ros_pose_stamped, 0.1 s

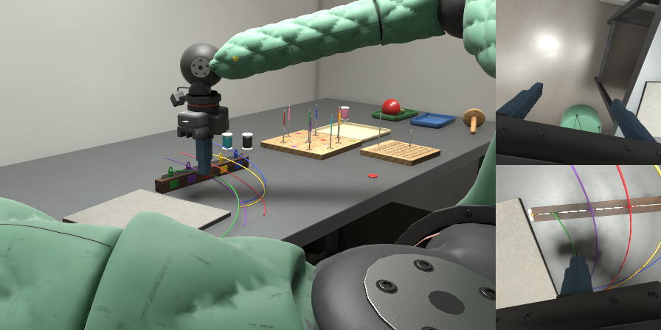R 841 -268 56, 0 0 -100, 22 -98 0, 0. L 877 236 168, 0 0 -100, 0 -100 0, 110. Camera -42 476 398, 69 -67 -28, -70 -72 1
right_pose: {position: {x: 0.8408, y: -0.2678, z: 0.0564}, orientation: {x: -0.994, y: -0.109, z: 0.001, w: 0.000}}
right_gripper: {position: 0.0000}
left_pose: {position: {x: 0.8766, y: 0.2357, z: 0.1681}, orientation: {x: -1.000, y: 0.000, z: 0.001, w: 0.001}}
left_gripper: {position: 0.1100}

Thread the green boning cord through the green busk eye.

right_pose: {position: {x: 0.8434, y: -0.2652, z: 0.0567}, orientation: {x: -0.994, y: -0.110, z: 0.001, w: 0.000}}
left_pose: {position: {x: 0.8765, y: 0.2358, z: 0.1682}, orientation: {x: -1.000, y: 0.000, z: 0.001, w: 0.001}}
